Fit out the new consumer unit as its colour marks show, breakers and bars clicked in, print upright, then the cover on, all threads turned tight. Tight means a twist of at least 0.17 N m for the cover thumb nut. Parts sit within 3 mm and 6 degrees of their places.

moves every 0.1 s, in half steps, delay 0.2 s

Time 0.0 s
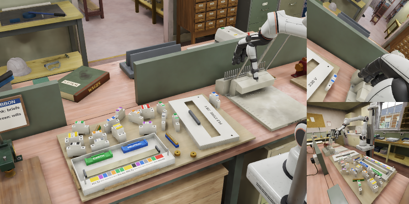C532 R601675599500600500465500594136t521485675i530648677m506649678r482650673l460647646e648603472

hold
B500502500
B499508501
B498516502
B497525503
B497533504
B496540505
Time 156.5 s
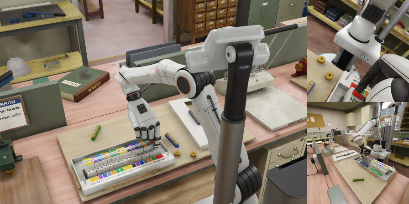C532 R492725533509600503543499410022t521537677i521597678m509563589r486560580l469559573e530627484

R502512498
R504518499
R504526499
R502530498
R502528498
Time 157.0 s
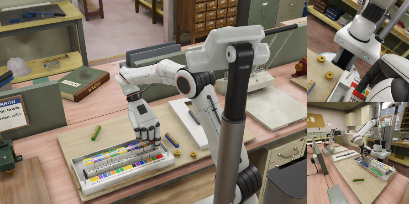C532 R492726533508600503543499410022t521537676i521597678m509563589r486560580l469559573e529627485

R502518498
R504506499
R504498499
R502490498
R502490498
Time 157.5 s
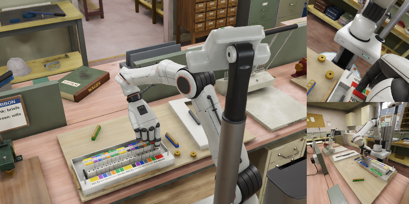C532 R492727533508600503543499410022t521537676i521597678m509563589r486560580l469559573e530627484

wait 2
R502494498t501508499i501493499
R502496498t500501500i500501500
R502494498t500499500
R502490498t500499500i500502500
R500470500500498500500t500498500i500502500
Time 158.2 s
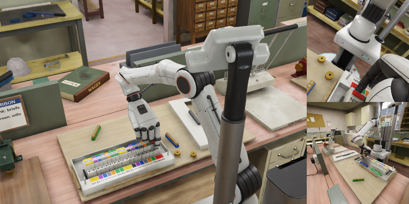C532 R492726533509600503543499410025t521535677i521599678m509563589r486560580l469559573e530627484

R495454505500492500500t500498500i500503500
R477458514500472502500t500491500i500508500m500499506r500500504l500499502
R459474522500454502500t500486500i500513500m500499508r500498505l501497508
R447486528500444500500t500483500i500516500m499501510r500496506l500499506
R447492530500440500500t500482500i500517500m499500509r500498508l500499503
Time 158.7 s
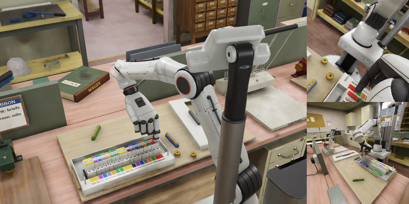C532 R487717536506600504560499420037t521527677i521607678m509562594r486560583l469558575e527628483

R445494529500438500500t500482500i500517500m500499508l500500502
R447496530500440502500t500482500i500518500m500499506r500501505l500500502
R447496530500440502500t500485500i500514500r500500503
R447498530500440502500r500500503l501500502
R447498530500440502500l501500502
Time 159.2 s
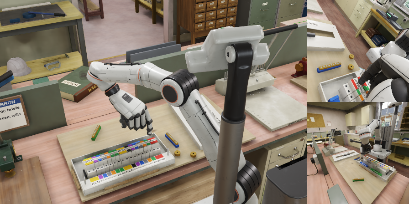C532 R474716543503600505591499459074t521502677i521633678m509562605r486557591l469557580e518633484

R446498532502440502500
R446498532502440502500l500499502
R445498529500440502500
R444498531500440502500
R444498531502438502500l501500501
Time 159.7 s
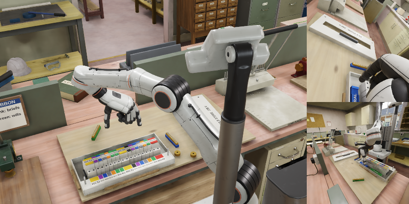C532 R457715552500600503598500518084t521495677i521638678m509562605r486557594l469556584e510637481

R444500531502438502500l501500501
R445502529500438502500
R444504531500438502500
R446504532502440502500
R444508531502440502500
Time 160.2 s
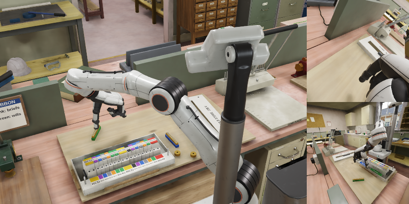C532 R442716561499600500574500568084t521495677i521638678m509562605r486557594l470556585e509638479

R445512529502440502500
R445520529502442502500
R450528526502446502500
R463536519502460502500
R477538512501474504500
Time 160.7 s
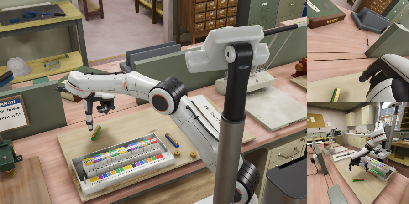C532 R429720568500600499533500594084t521495677i521638678m509562605r486557594l470556585e508638479

R491524504501488504500
R500508502
hold
hold
hold
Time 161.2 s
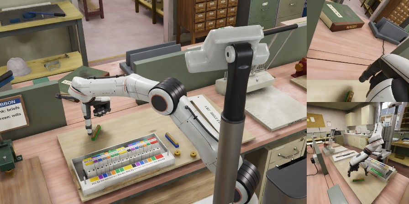C532 R424726570499600500517501599084t521495677i521638678m509562605r486557594l470556585e508639481

R502498498
R502508498t500503500i500496500
R503528496500498500500
R503540496
R502538498t500502500i500497500
R504530499t500503500i500497500
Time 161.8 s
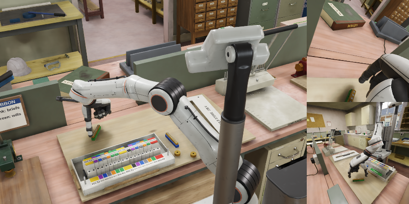C532 R424730570499600499517501599079t521498677i521634678m509562605r486557594l470556585e508639481

R504518499i500497500
R502504500502500500500t500502500i500497500
Rt500502500i500497500
Ri500497500
R502498498t500502500i500497500
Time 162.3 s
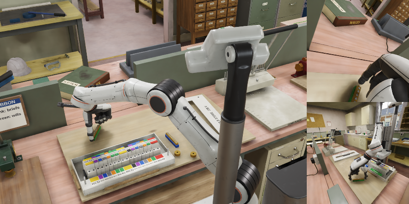C532 R424736570499600500517500599073t521502677i521629678m509562605r486557594l470556585e507641482

Ri500497500
Rt500502500i500497500
Ri500497500
Rt500502500i500497500
Ri500497500
Ri500497500
Rt500502500i500496500
hold
Ri500496500
Rt500502500i500496500
Rt500498500i500500499
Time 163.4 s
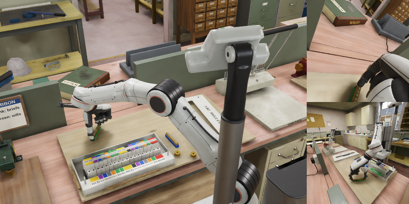C532 R424736570499600500517500599063t521507677i521619678m509562605r486557594l470556585e507641482

Rt500504500i500496500m500500499r500500498l500500499
Rt500510500i501490500m500499495r500500496l500500496
Rt500515500i501486500l501500496
Rm500500495r500500496l501501496
Rt501515500i501485499m500500495r500500496l501501496
R502496498i501484499r500500496
R503478495500494500500m500500496r500501496l500501497
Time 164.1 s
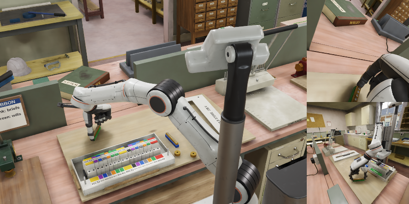C532 R424736570499600500517500599060t521508677i521617678m509562600r486557589l470556580e507641482

R504458489500486500500m500500496r499501496l500501497
R507452477500470500500
R509462465500454500500i501485499m500500496r499501496l500501497
R511474457500446502500
R511480455498444502500m500501497r500501497l500501498
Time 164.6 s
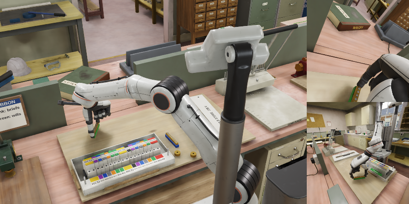C532 R425730568500600500505500600060t521508677i521617678m509562594r486558584l470558575e511636479

R511488457498442500500m500502498r500502498l500501498
R511490457500442502500
R511494457498446502500
R510494461498450502500
R507496465498452502500
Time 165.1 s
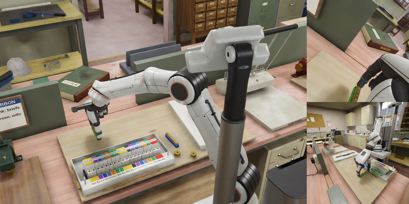C532 R427726555500600501449500586061t521508677i521617678m509564589r486560580l469560572e527622471

R509496467498456502500
R508496469498460502500
R508496471498462502500
R508496469498460502500
R508498469498458502500
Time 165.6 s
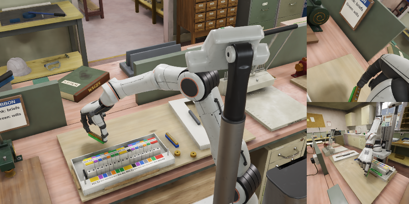C532 R429725546501600501421500561061t521508677i521617678m509564589r486560580l469560572e531620470

R509498467498456502500
R508498463498450502500
R509498459498446502500
R509498457496444501500
R509498455496444501500
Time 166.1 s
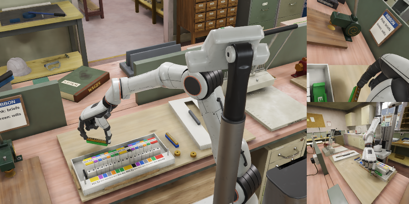C532 R430725537500600502402500518061t521508677i521617678m509564589r486560580l469560572e534619471

R509498457496444501500
R509498459496444499500
R509500465496454499500
R508502473496466499500
R505500485498480500500
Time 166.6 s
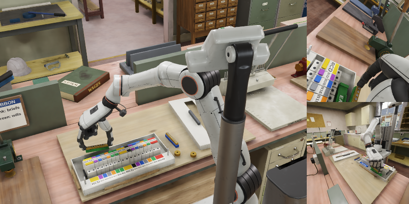C532 R432725526500600501405500468061t521508677i521617678m509564589r486560580l469560572e531622475

R502498492
hold
hold
R504510503496498501500
R505522505495498503500
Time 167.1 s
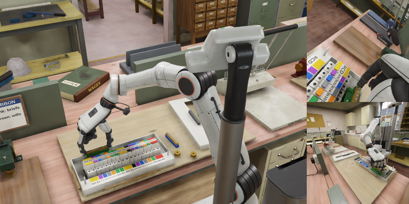C532 R433726523500600501410500456061t521508677i521617678m509564589r486560580l469560572e530623476

R505526505
R504520501
R502516498
R502516498
R502522498
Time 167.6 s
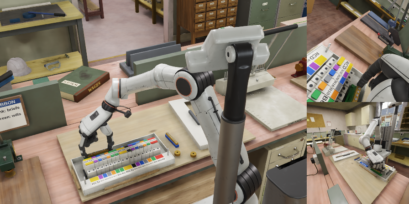C532 R433732523499600498410498456061t522508677i521617678m509564589r486560580l469560572e528625479

R502534498
R504540499
R504540499
R504528499t500510500i501493500m500500501l501499501
R506512499t499507500i500496500m500499503r500500503l501499503
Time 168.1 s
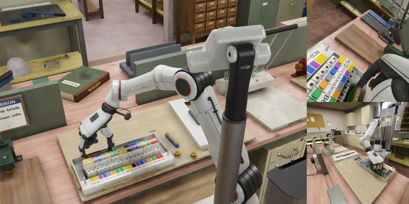C532 R433733523499600499410498456062t522507677i522616678m509564589r486560580l469560572e527625479

R506500501m500499505r500499504l501498504
R504490501m500499505r500499505l501498504
R502488498i501493500m500500504l501499503
R502490498t500508501i501491500
Rt500511500i501489499m501500500r500500499
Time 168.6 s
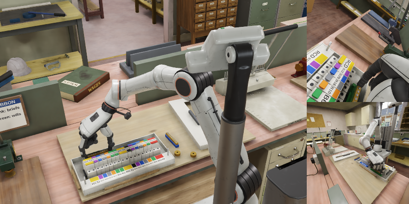C532 R433732523499600499410498456062t522507676i521617678m509562595r486559584l470557576e528625478

Rt500512500i500488499m500500498l500501499
Rt500509500i500491499
R502494500t500503500i500497500m499500500r499500500l501500500
R502496500t500499500i500501500m500500502r500500501l500499501
R502494498t500498500i501501500
R502488498t500498500i501502500
R504470499t500497500i500502500
